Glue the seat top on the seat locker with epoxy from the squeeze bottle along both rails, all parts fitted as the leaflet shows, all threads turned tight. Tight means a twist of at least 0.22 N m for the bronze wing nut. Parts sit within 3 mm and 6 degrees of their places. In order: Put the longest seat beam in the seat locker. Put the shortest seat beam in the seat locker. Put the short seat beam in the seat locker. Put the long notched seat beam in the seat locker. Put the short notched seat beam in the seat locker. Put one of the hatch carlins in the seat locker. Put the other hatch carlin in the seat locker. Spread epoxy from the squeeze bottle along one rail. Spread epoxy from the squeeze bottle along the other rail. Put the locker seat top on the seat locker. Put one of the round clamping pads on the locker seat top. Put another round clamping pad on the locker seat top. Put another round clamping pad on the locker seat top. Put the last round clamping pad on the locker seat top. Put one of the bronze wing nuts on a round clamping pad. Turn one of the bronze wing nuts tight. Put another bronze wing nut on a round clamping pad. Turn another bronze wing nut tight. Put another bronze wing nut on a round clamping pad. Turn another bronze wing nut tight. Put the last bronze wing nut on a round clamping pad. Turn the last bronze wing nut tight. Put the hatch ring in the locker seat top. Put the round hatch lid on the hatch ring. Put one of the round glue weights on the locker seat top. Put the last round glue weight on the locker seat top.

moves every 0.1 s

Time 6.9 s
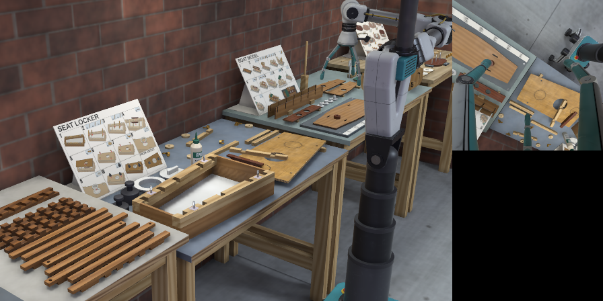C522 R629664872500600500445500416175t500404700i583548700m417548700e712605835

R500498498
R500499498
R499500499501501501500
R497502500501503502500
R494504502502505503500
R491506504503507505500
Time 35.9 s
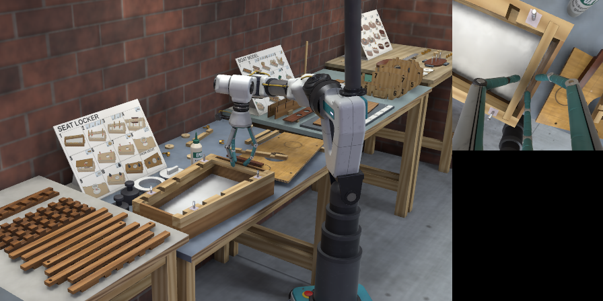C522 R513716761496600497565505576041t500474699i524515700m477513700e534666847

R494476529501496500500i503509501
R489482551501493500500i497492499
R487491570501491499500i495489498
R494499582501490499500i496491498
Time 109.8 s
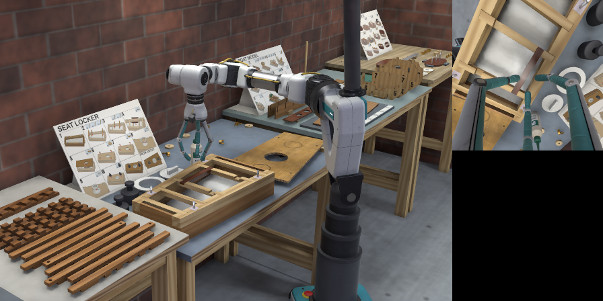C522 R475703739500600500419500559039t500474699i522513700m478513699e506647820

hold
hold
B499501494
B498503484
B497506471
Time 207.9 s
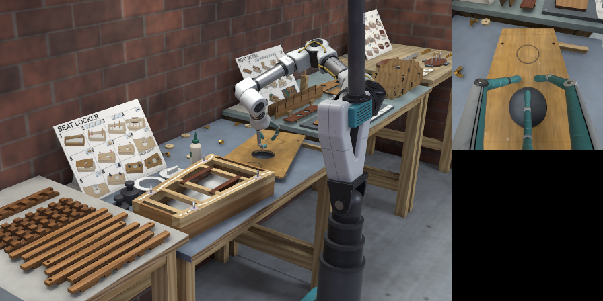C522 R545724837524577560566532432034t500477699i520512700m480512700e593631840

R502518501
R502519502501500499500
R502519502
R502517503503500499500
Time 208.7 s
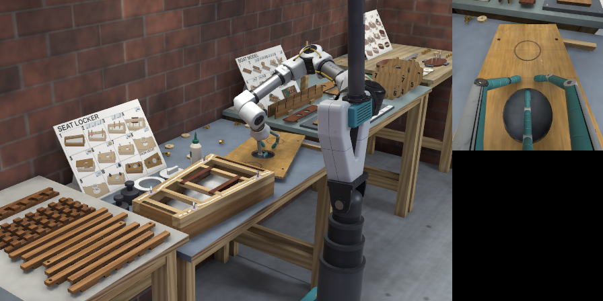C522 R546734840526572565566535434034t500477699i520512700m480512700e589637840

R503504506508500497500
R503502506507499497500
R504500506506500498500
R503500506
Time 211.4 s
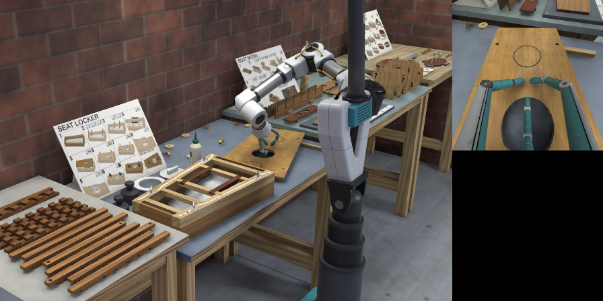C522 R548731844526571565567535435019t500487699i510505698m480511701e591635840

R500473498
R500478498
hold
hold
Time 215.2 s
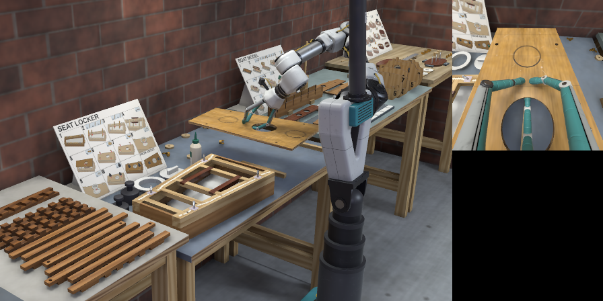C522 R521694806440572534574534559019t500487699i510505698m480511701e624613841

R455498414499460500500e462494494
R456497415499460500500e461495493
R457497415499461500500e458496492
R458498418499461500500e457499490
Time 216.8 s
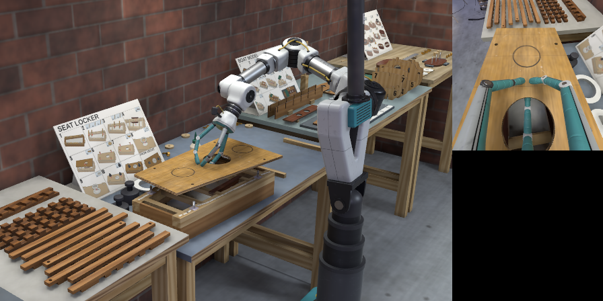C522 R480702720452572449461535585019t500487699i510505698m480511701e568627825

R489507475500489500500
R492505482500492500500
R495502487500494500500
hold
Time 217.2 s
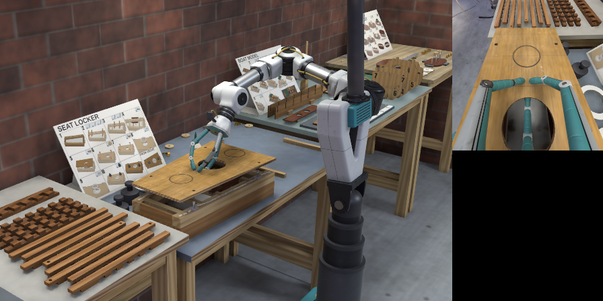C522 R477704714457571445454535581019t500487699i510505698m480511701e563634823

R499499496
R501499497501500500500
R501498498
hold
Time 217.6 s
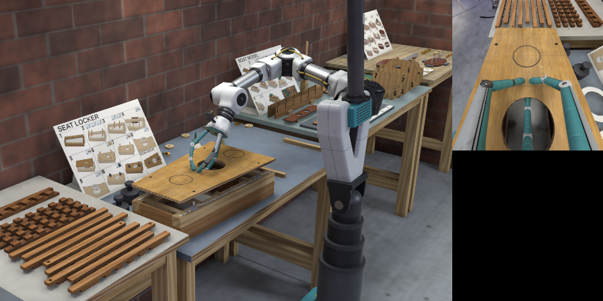C522 R477704713457571445453535581019t500487699i510505698m480511701e562635822

hold
R500501498502500499500
R500505497
R500508497503499499500
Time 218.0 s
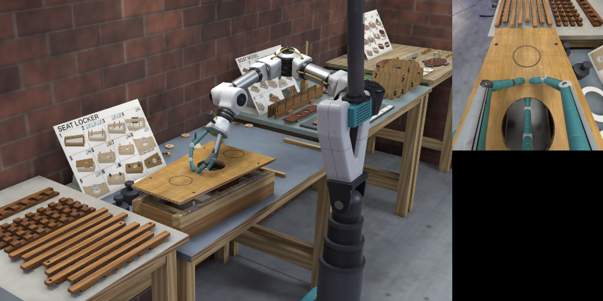C522 R477705713457572445453534581019t500487699i510505698m480511701e561635822

R501509497
R501506498
hold
hold
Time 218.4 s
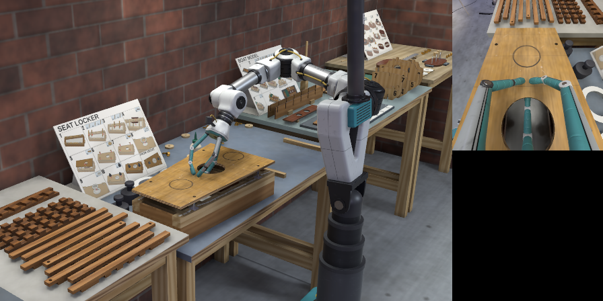C522 R477708713458573446453533582019t500487699i510505698m480511701e560636821

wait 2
R501499499
R501502499e499499498
R501504499501501500500
R501505499
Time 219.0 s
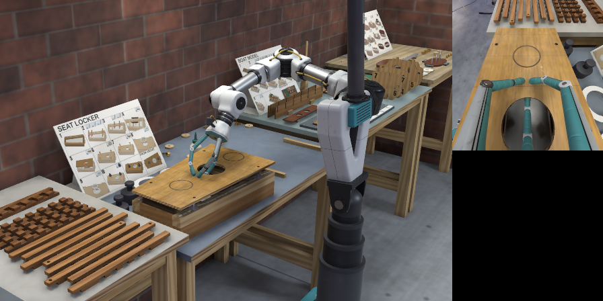C522 R477709713458573446453533582019t500487699i510505698m480511701e560635821

R501505499
R502506500
R502506502
R503504503
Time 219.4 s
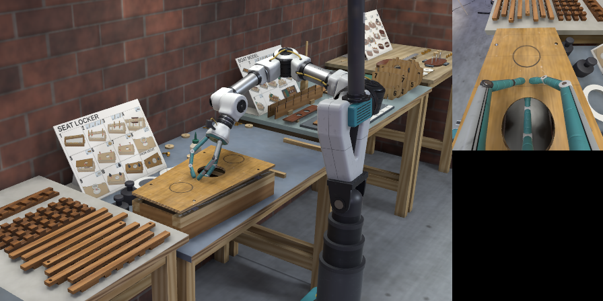C522 R477711713457573446453533582019t500487699i510504698m480511701e560636821

R504503504
R505503505
R505504504
R504505503
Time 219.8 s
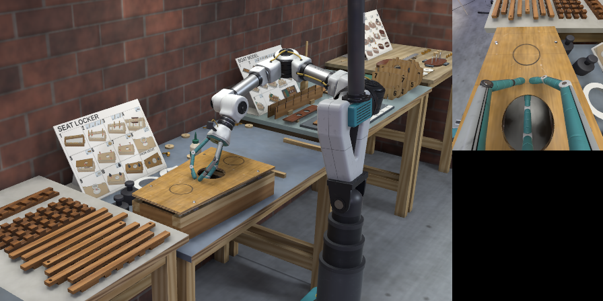C522 R478713715457573446453533582018t500487699i511504698m481511701e561637822

R502506501
R501506500
R501506500
R501506499
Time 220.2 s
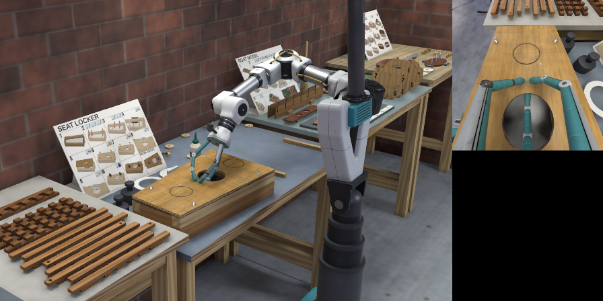C522 R479715715457573446453533582018t500487699i511504698m481511701e561638822

R501505499
hold
hold
R501502499500499500500
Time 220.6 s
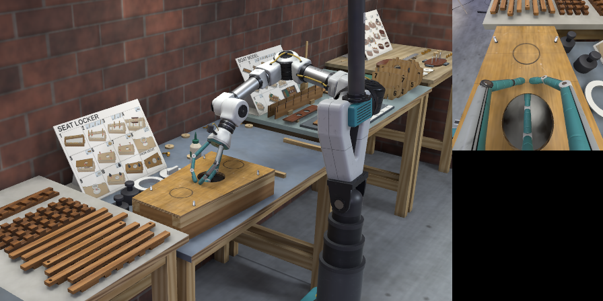C522 R479716715457573446453533582018t500487699i510505698m481511701e561639822

R501504499498499501500i500501500
R501505499497498501500t500495500i505504501m503499498
R502505499497498501500t500490501i510507502m499501499
R503504500499498500500t500489501i510507502m497502499
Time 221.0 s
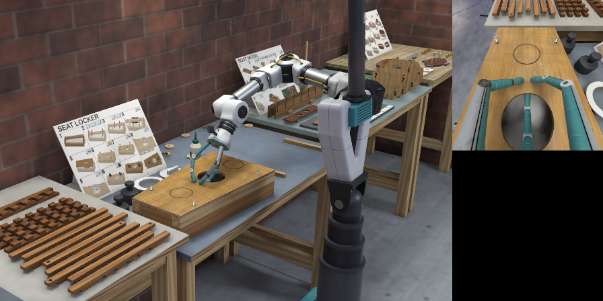C522 R479716715457570443452535580024t500482699i515507699m482510700e562643824

R504502502502499498500t500491501i508507501m496502499
R505499503506499495500i504505500m498501499
R505495504510500492500i502505500
R504489503514500490500i498501500m501500500
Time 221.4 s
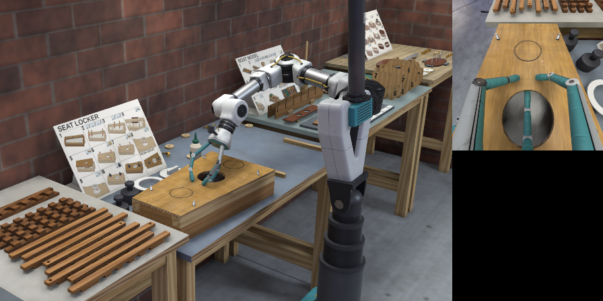C522 R480717716460574446452534581040t500473700i524513700m479512699e562641823

R503482503516500488500t500508498i488494497m509495498
R503476501516500489500t500516495i479487493m519489494
R502472501514500490500t500522493i474484490m525486490
R502474500512500492500t500493502i509505503m490506503
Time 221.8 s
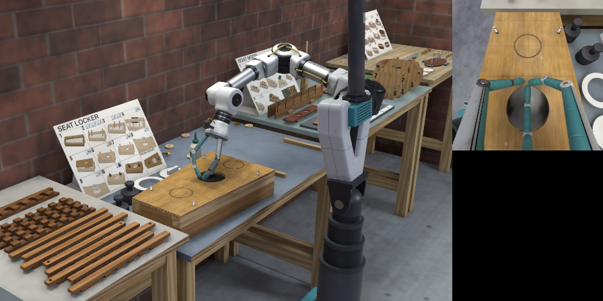C522 R481712718469586459455526586000t500490694i505502693m496502693e557629816

R502478500509500493500e493475483
R502485499506500495500t500487504
hold
hold
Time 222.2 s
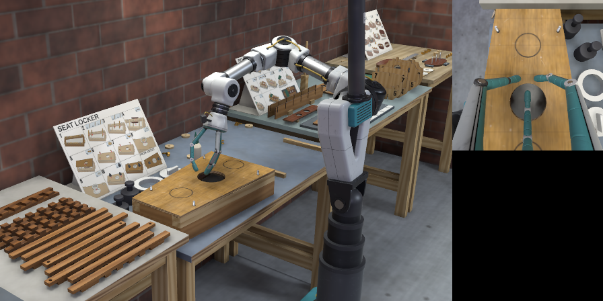C522 R482707719475590466457521588035t500476699i520512699m479512699e556622811

hold
R500499499
hold
R500498499
R500490498501500499500
R499482498504500497500
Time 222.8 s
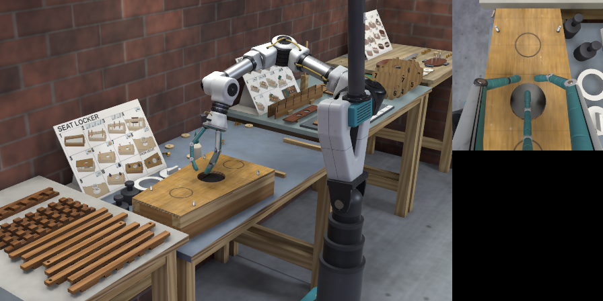C522 R482706719475591466457521588036t500476699i521512699m479512699e556622811

R498478496514500490500
R496480494524500483500
R496488491529500479500
R496497490527500480500
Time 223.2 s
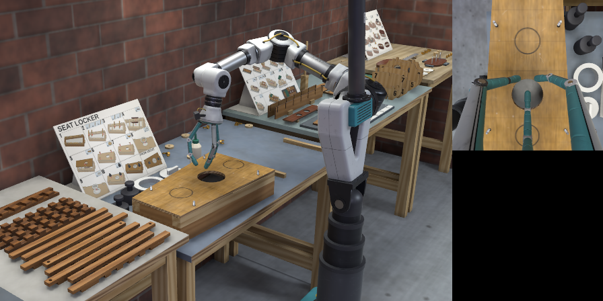C522 R482701720488598483459510591036t500476699i521512699m479512699e549614797

R498501493519500487500
hold
hold
hold
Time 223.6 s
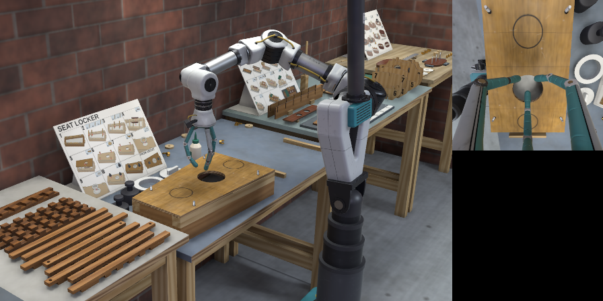C522 R482702719499600499460500591036t500476699i521512699m479512699e543612784

hold
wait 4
R501500499
hold
hold
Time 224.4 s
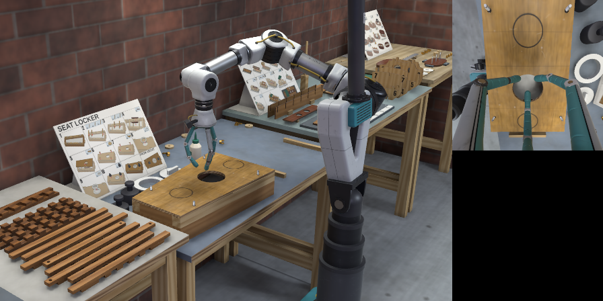C522 R482702719499600500459500591036t500476699i521512699m479512699e543612784

B500499503
B500497510
B500494522
B500490534
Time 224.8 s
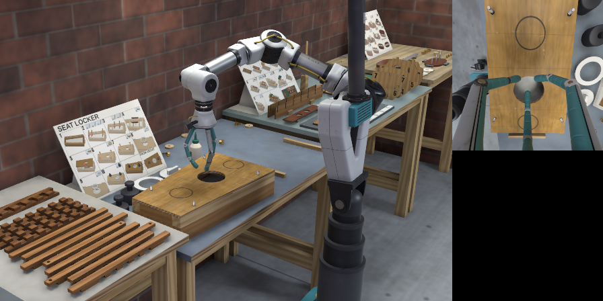C522 R482702717499600500457500590036t500476699i521512699m479512699e541612783

B499487546
B499484556
R502499501500500500500 B500481564
B500479571
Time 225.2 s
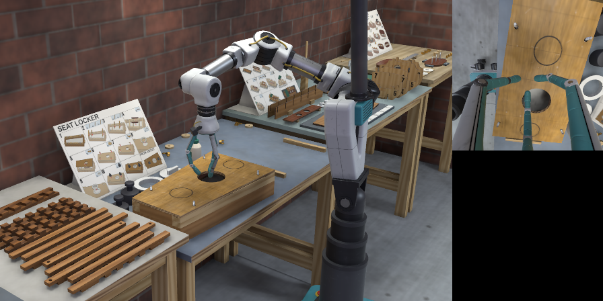C522 R486702703499600500444500583036t500476699i521512699m479512699e534612777

B500478577
B500477581
B500477584
B500477584
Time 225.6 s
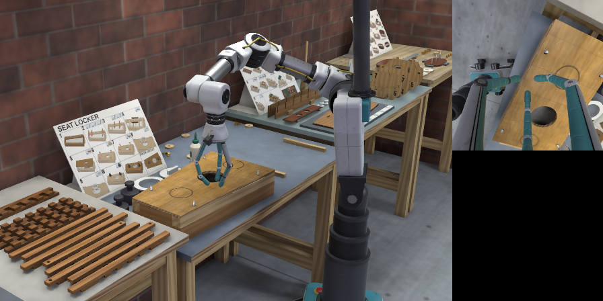C522 R494702684500600500427500568036t500476699i521512699m479512699e525612767

B500477581
B500477577
B500479572
R501499500500500500500 B500481565
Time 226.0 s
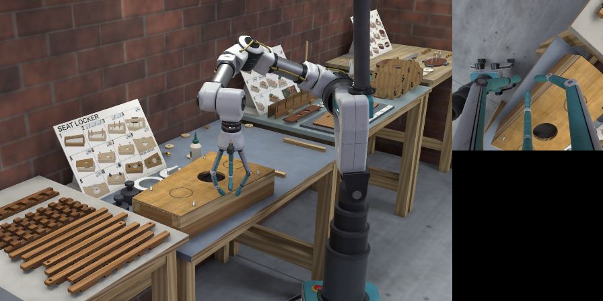C522 R507702667500600500413500550036t500476699i521512699m479512699e518612755

B500484557
B500487547
B500491536
B500494523
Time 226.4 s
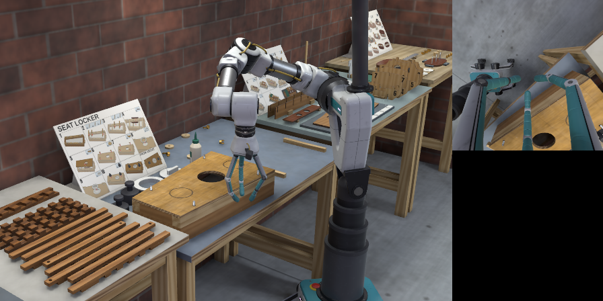C522 R516702658500600500407500537036t500476699i521512699m479512699e515613746

B500497511
hold
hold
R499486509t500499500i501501500 B500500500
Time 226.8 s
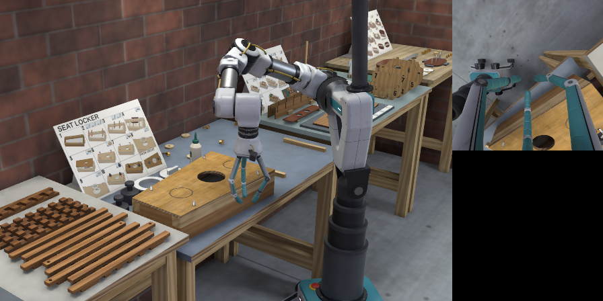C522 R517702657500600500407500536036t500476699i521512699m479512699e514613745

R495473521t500498500i502502500m498501500
R488465543
R483468563t500498500i502501500m498501500
R478477579e489484578
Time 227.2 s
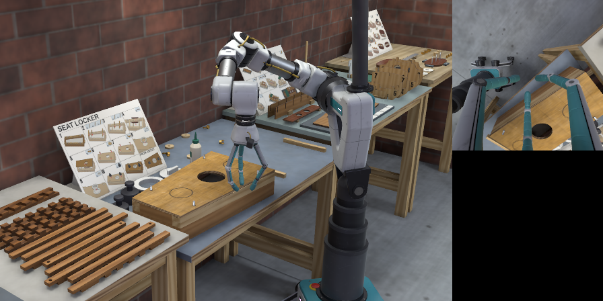C522 R514694666500600499407500536040t500473699i523514699m477513699e513608756

R476486588t500498500i502501500m498501500e491489585
R475492591
R476496592t500498500i502501500m498501500
R475498591e503506587
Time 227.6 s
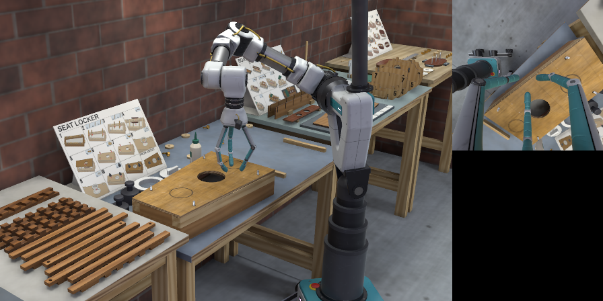C522 R506690694500600499406500535045t500471699i525515699m475515699e510605783

R475499591t500498500i502501500m498501500e509508586
R475499590e515509584
R476499590t500498500i502501500
R475499590
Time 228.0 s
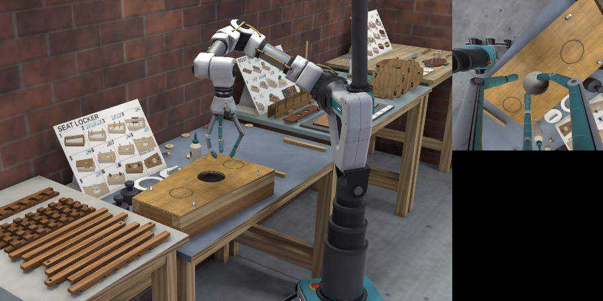C522 R498690722500600499406500535049t500469699i527516699m473515699e514607810

R476500590t500498500i502501500m498501500e528520578
R475500590501501500500e531521571
R475499590t500498500i502501500m498501500e535521567
R475499591e537523562
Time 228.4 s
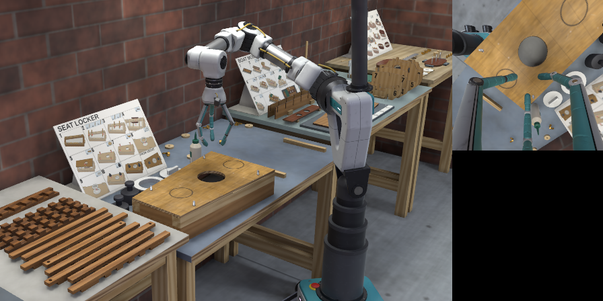C522 R489690750500600499407500536054t500467699i529517699m471516699e523613833

R475499591t500498500i502501500m498501500e538524557
R476499591e538525551
R475499590t500498500i502501500m498501500e537524545
R476500590
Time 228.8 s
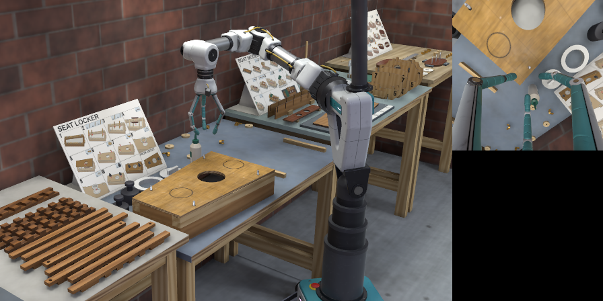C522 R481690778500600499407500536058t500465699i531518699m469517699e534621850

R475503590t500498500m498501500
R475509590m499501500
R476517587e526522524
R479532581
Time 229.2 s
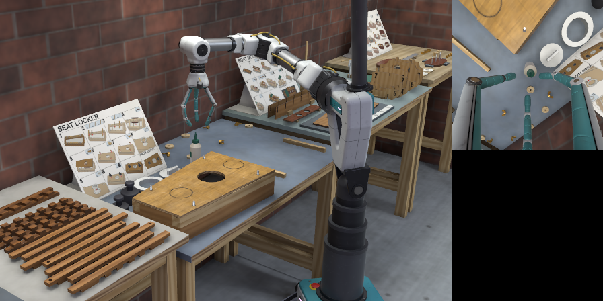C522 R473693806500600499407501536061t500463699i531518699m468518699e544628860

R481547572
R485560559
R488567546
R493564531
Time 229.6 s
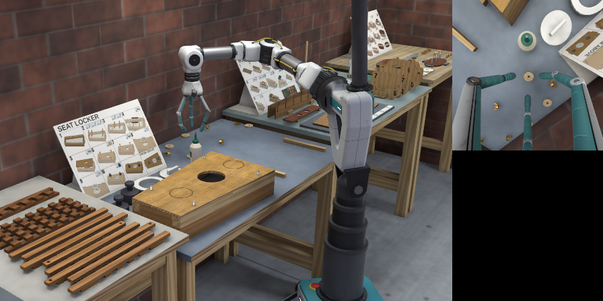C522 R467709826501600499407501536061t500463699i531518699m468519699e548636864

R496556518
R499544508
R500533502
R501521500
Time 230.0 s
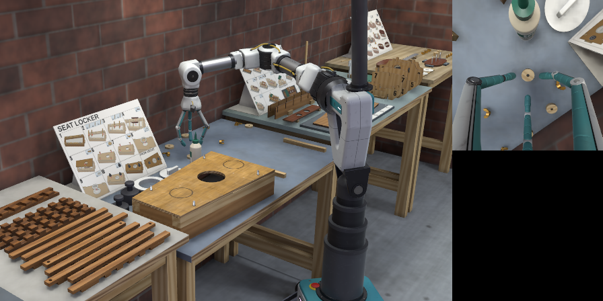C522 R466725831500600500407501536061t500463699i531518699m468518699e548640865

hold
hold
hold
hold
hold
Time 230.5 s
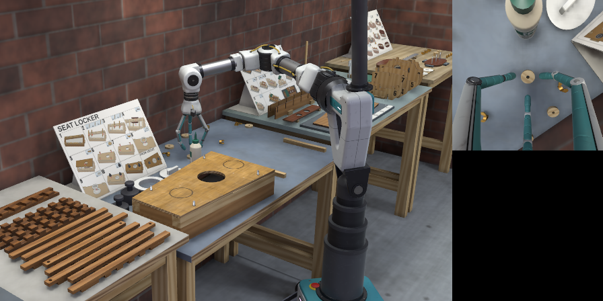C522 R466728831500600500407500536061t500463699i531518699m468518699e548641865

hold
R501497498
Re498497499
hold
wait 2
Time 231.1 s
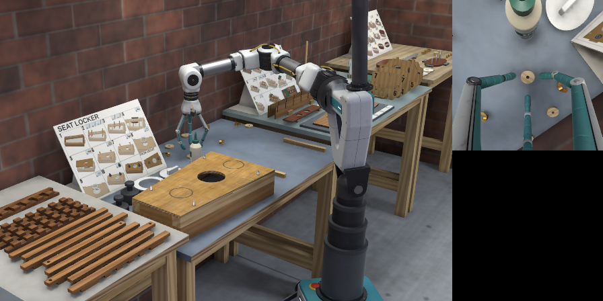C522 R466728830500600500407500536061t500463699i531518699m468518699e547640864

hold
R501503499
R502508499
R502516499501501500500t500505499i494497499m506496499
